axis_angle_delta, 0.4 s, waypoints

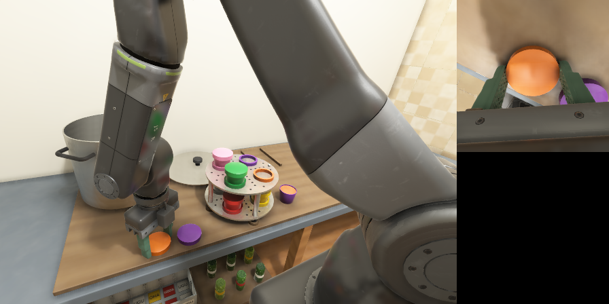R 392 231 25, 0 0 -100, 57 -82 0, 58. Base. Camera 9 272 451, 78 -43 -45, -46 -89 7

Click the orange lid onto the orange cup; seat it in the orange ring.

position: 0.0 -0.2 14.5; gripper: 4.5
